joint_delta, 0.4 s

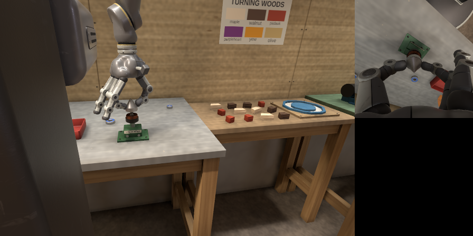R joints 51 45 30 124 -62 30 -100, 449 -175 938, 0 0 -100, -43 90 0, 33, tips 0 -29 159, 30 105 172, 0 27 161, -30 108 170. Torso joints 924. Camera -229 -138 1169, 88 -27 -38, -28 -96 2

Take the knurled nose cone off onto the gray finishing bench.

R504494505502506504497485t500519489i500500500m500471484r500494504
